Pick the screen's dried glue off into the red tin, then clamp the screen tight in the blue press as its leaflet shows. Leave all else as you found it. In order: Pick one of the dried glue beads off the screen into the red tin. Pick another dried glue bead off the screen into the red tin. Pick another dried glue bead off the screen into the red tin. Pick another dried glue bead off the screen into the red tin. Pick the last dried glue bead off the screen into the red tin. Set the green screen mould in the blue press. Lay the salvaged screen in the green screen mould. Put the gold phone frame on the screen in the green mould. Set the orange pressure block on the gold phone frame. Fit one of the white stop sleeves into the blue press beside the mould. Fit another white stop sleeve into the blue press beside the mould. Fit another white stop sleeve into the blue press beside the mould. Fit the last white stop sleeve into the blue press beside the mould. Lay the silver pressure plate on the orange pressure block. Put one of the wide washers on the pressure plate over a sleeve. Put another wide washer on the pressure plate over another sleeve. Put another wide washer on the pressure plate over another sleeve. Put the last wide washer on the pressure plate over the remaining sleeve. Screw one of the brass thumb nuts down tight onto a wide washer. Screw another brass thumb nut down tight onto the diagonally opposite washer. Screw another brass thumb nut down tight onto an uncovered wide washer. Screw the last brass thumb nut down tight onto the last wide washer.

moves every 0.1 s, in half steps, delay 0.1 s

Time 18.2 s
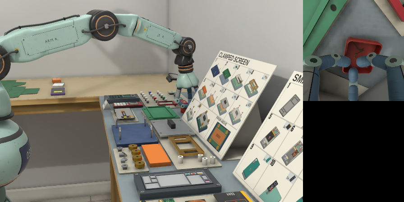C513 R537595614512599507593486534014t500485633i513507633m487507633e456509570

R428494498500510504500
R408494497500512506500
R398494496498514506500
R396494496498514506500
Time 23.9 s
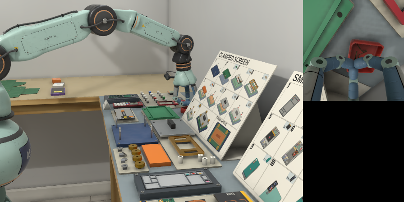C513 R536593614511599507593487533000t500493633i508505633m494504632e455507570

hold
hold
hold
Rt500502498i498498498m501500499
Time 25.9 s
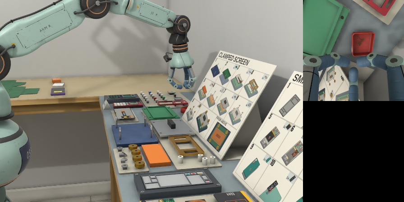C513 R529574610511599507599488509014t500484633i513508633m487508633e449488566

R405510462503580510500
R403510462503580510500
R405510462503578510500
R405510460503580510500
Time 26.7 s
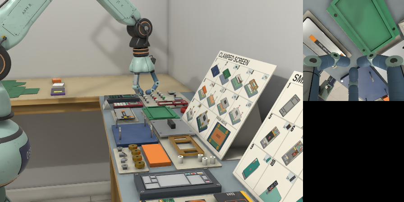C513 R488577594503600502546500411014t500484633i513508633m487508633e428461556

R426542470498564506500
R449554480498546506500
R477552490500522504500
R494538498
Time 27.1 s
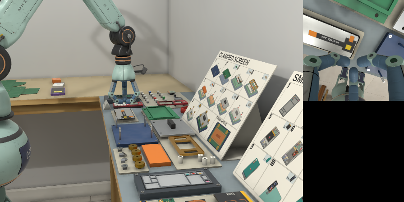C513 R472584587500600500501500400014t500484633i513508633m487508633e424458554

R500518500
hold
hold
R502520500498498498500
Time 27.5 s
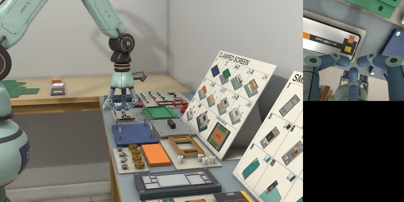C513 R471589587499600500499500400014t500484633i513508633m487508633e426460556

R502540498
R500542500
R500530500
R500514500
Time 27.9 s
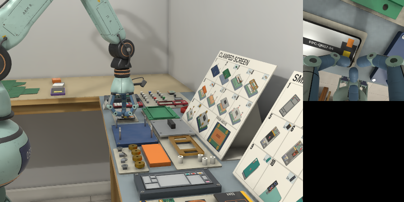C513 R472596587500600499500499400014t500484633i513508633m487508633e429463558

hold
hold
Rt500506500i496497500m505497500
hold
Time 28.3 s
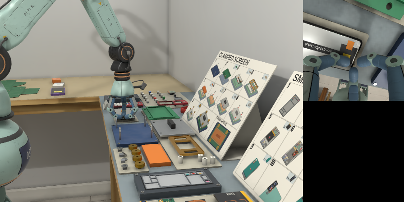C513 R472598587500600499500499400014t500485633i513508633m487507633e430464558

Rt500506500i496498500
Rt500505500i495498500m505497500
Rt500505500i495498500m505497500
Rt500505500i495497500
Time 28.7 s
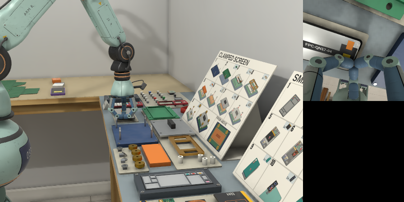C513 R472598587500600499500499400001t500492633i508505633m493504633e430464558

Rt500502498i498498498m503498497
Rt500503496i496497495m505497494
hold
hold
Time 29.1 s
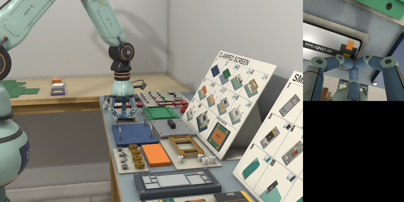C513 R472598587500600499500499400000t500493633i508504633m494504633e430464558

Ri496498497
hold
hold
R500488500m504496497
R504476500500496500500
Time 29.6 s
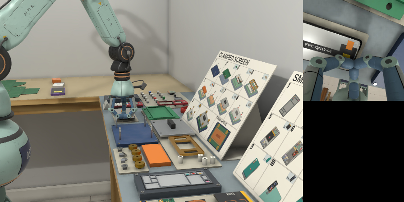C513 R472597587500600499500499400000t500493633i507504632m494504632e430464558

R523470510498480500500
R549470520496460500500
R574478530494440500500
R589488537494426498500
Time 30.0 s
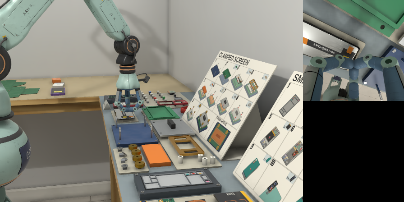C513 R479591590500600498520498402000t500492633i507504632m494504633e430463558

R593492539494422498500
R595492540496420496500
R593492537496422494500
R593492537496422494500
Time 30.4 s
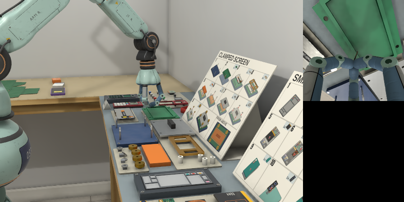C513 R499589598504600496571494430000t500492633i507504632m494504633e437472563

R593492539498420494500
R591492537498422494500
R593492537501420492500
R593494537501420492500
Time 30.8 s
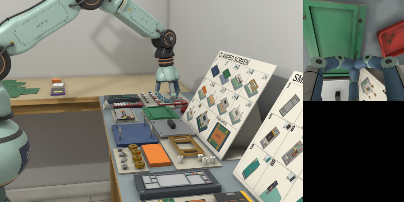C513 R519588606510599499598490481000t500492633i507504632m494504633e445484567

R588504535503426492500
R580516532502434494500m503495497
R551530520502458494500
R521538510500482496500
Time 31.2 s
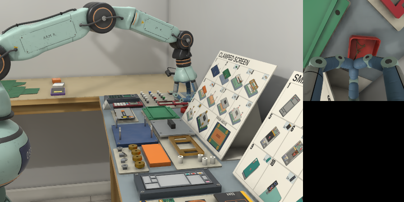C513 R537590614512599506594486531000t500492633i507504632m494504633e454503570

R506522502
hold
hold
R500500500502500500500t500503498i497499498m503499498
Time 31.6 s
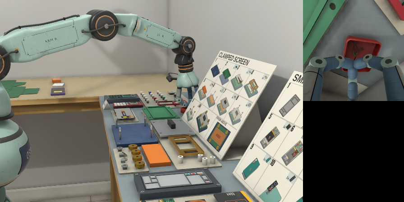C513 R538594614513599506593485535000t500493633i507504632m493502632e456509571

Rt500501499i499499499m501500499
Rt500499500i501500500m499501500
Rt500496500i503501500m497501500
Rt500495500i504503500m495502500
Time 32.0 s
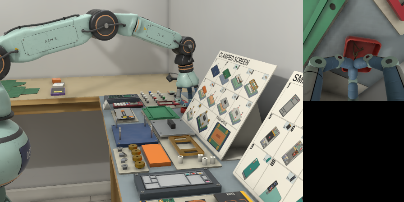C513 R538594614513599507593485535001t500491633i508504632m493503632e456509570

Rt500493500i506504500m494504500
Rt500496500i503502500
Rm498503500
R496500500498496500500
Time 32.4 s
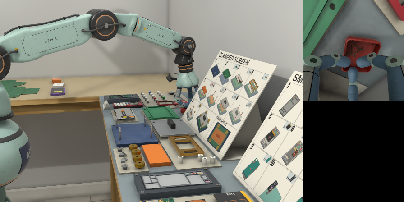C513 R538594614513599507593485535013t500485633i513508632m487506632e456509570

R478498496496482500500
R454498492494464500500
R429496486492444499500
R409494485490428501500
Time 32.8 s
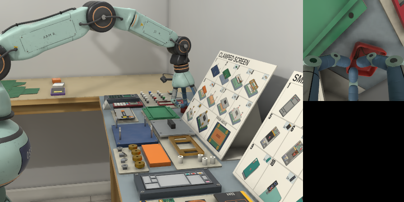C513 R532594613513599507584486552014t500485633i513507632m487507632e454502570

R399492484488420503500
R399494482488418503500
R401496482490420503500
R399496482490420503500
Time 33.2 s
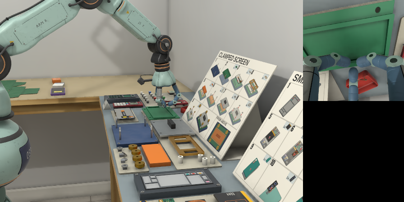C513 R510592609509599505541492591014t500485633i513507632m487507632e445484567

R399494482490420503500
R399494482492418503500
R401494482492418505500
R401496482492420505500
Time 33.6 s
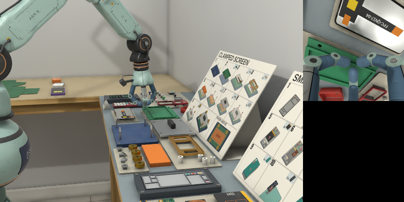C513 R489591605505600503482498598014t500485633i513507632m487507632e435471565

R401496482494420506500
R407494485496424506500
R425496486498438506500
R450498492498458504500
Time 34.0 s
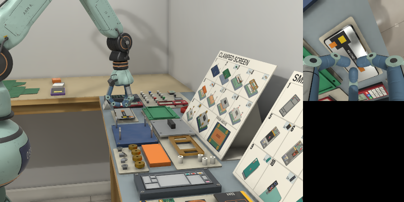C513 R468590601501600501431500572014t500485633i513507632m487507632e426462562

R474500496498478502500
R492500499500492502500
R500500500
hold
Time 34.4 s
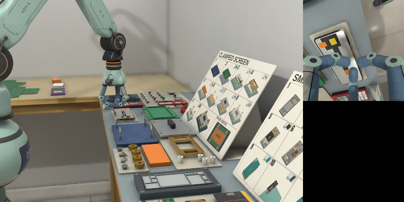C513 R463590600500600501421499562014t500485633i513507632m487507632e423460562

R500502500
R500520500498502500500
R500538502
R500540502
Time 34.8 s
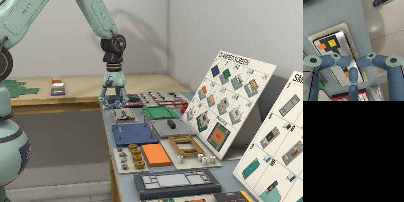C513 R463592600500600500422500562014t500485633i513507632m487507632e424461562

R500528500
R500514500
R500504500
hold
